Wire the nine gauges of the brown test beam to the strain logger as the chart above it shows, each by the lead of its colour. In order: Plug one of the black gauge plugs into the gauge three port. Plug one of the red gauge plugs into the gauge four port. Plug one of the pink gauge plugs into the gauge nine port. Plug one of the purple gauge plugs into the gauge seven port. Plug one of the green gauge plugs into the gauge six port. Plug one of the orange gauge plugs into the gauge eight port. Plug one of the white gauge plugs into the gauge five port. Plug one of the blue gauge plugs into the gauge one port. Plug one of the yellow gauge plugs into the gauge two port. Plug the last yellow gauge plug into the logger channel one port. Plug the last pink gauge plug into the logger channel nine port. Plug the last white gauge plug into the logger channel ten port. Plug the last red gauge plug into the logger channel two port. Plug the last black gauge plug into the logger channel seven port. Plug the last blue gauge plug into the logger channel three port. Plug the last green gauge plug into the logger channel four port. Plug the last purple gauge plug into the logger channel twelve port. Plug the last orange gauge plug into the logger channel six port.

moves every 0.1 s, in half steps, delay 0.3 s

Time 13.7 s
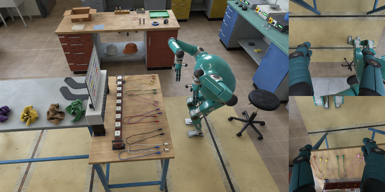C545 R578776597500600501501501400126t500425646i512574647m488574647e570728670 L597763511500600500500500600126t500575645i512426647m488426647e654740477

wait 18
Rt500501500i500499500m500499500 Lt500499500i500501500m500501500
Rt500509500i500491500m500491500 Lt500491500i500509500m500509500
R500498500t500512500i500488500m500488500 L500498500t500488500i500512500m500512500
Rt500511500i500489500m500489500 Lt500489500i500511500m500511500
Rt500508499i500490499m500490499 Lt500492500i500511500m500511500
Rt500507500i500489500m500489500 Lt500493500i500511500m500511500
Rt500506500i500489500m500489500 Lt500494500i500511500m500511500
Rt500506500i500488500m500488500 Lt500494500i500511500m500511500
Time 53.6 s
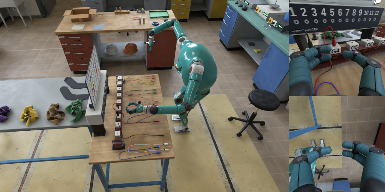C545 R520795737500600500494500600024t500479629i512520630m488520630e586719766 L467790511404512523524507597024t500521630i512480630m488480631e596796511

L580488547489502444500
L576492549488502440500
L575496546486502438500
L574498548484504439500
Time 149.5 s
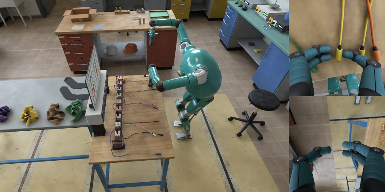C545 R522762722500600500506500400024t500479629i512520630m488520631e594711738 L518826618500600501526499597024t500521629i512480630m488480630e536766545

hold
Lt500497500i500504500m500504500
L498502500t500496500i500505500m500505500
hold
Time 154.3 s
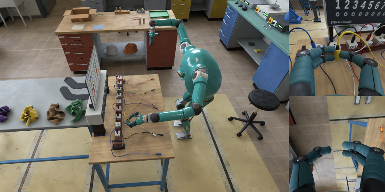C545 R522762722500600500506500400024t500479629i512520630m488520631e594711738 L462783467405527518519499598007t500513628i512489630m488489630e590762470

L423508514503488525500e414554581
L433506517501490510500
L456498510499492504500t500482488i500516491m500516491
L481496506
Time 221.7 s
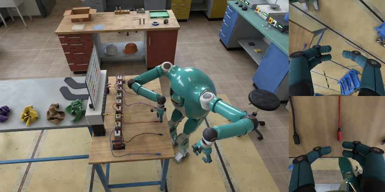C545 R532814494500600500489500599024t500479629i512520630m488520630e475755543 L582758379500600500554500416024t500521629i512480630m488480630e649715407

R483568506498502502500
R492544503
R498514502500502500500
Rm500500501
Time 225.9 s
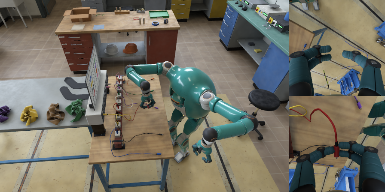C545 R504774494511599502596489527007t500487629i512511630m488511630e469731561 L582758379500600500554500416024t500521629i512480630m488480630e649715407

R440478494499558494500
R436480494497558494500
R432484495497560494500
R426486494497560494500
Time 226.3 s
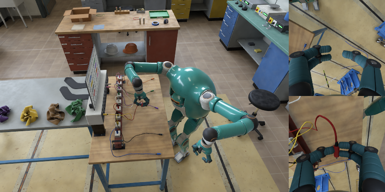C545 R492768493516599496597483480007t500487629i512511630m488511630e468727567 L582758379500600500554500416024t500521629i512480630m488480630e649715407

R420488493495560495500e501488522
R414492493495560495500
R410494492495558495500t500513492m500489493
R408498492494558497500t500512493m500490494
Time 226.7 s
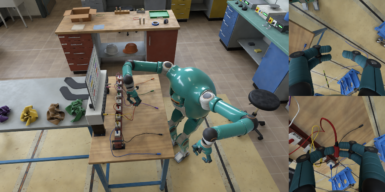C545 R476764491517597486577478440007t500487629i512511630m488511630e468726572 L582758379500600500554500416024t500521629i512480630m488480630e649715407

R406504492492560499500t500514491i500488493m500488493
R407514490492560499500t500516490i500486492m500487492
R405526489492556499500t500517488i500485491m500486491
R411542490494534499500e500514486
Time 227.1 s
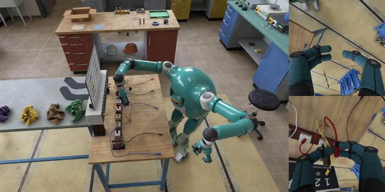C545 R456763489511596475542473413007t500487629i512511630m488511629e468726573 L582758379500600500554500416024t500521629i512480630m488480630e649715407

R424552494496512501500t500518488i500484491m500484491e497522477
R446554495e498526482
R468550498
R486524498t500517489i500485491m500486492
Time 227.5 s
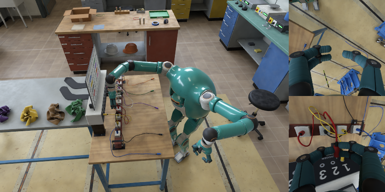C545 R436770487503595468511468406007t500487629i512511630m488511629e468730569 L582758379500600500554500416024t500521629i512480630m488480630e649715407

R496510499t500514492i500488493m500489493
Rt500513493i500488494m500489494
hold
Rt500514492
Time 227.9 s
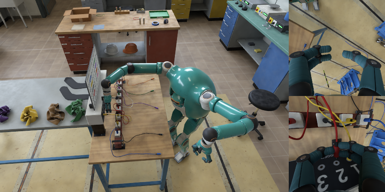C545 R429778486502595467511467406007t500487629i512511630m488511629e468733567 L582758379500600500554500416024t500521629i512480630m488480630e649715407

hold
hold
R494500499500498500500
R488500500
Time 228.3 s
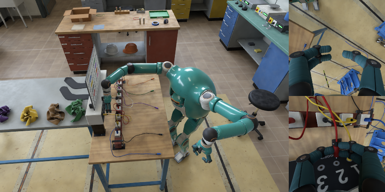C545 R429778486502595467511467406007t500486630i512511630m488510629e468733567 L582758379500600500554500416024t500521629i512480630m488480630e649715407

R486498500500498500500
R486500498
R488500498
R488500500
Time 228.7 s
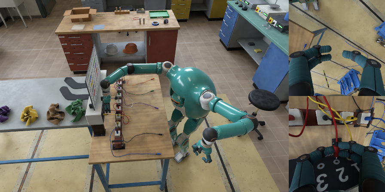C545 R427778486502594467512467406007t500486630i512511630m488510629e468734566 L582758379500600500554500416024t500521629i512480630m488480630e649715407

R488500500
R488502500t500515490i500488493
Rt500517489i500486492m500487493
Rt500519487i500485491m500486492
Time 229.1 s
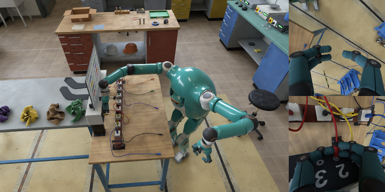C545 R425778486503594467512467406007t500486630i512511630m488510629e468734563 L582758379500600500554500416024t500521629i512480630m488480630e649715407

R494500503t500519486i500484490m500485491
hold
hold
R492502501
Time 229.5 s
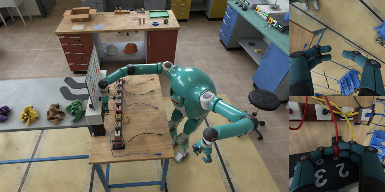C545 R424778486503595467513467406007t500487629i512511630m488510629e468734563 L583758379500600500554500416024t500521629i512480630m488480630e649715407

R488502502
R486502502
R485502504
R483502504
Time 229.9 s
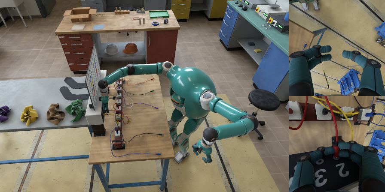C545 R424778486503595467513467406007t500487629i512511630m488511629e468734563 L583758379500600500554500416024t500521629i512480630m488480630e649715407

R481502504
hold
R485504504500500502500
R485502504
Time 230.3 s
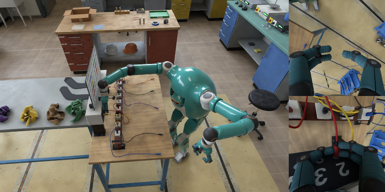C545 R423778486502594467513467406007t500487629i512511630m488511629e468734562 L583758379500600500554500416024t500521629i512480630m488480630e649715407

R483502504500500502500
R481504504
R481504504500500500500
R479504505
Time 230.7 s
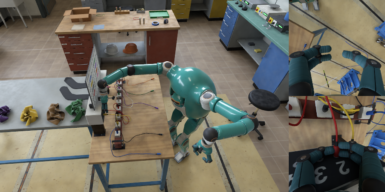C545 R423778486502594467514467407007t500487629i512511630m488510629e468734561 L583758379500600500554500416024t500521629i512480630m488480630e649715407

hold
hold
hold
hold
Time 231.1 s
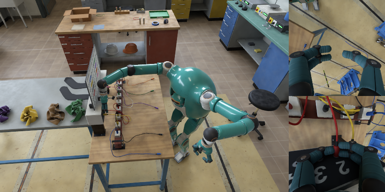C545 R422778486503594467515467407007t500487629i512511630m488510629e469734561 L583758379500600500554500416024t500521629i512480630m488480630e649715407

R477504505
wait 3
R498502500t500510494i500491496m500492496
R500500500t500500501i500499500m500499500
Rt500498500i500501500m500501500
Rt500498500i500502500m500502500
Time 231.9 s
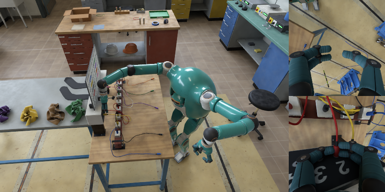C545 R423778486502594467515467407007t500487629i512511630m488510629e468734562 L583758379500600500554500416024t500521629i512480630m488480630e649715407

Rt500497499i500503500m500503500
Rt500494499i500507500m500507500
Rt500493499i500508500m500509500
Rt500496500i500505500m500509500
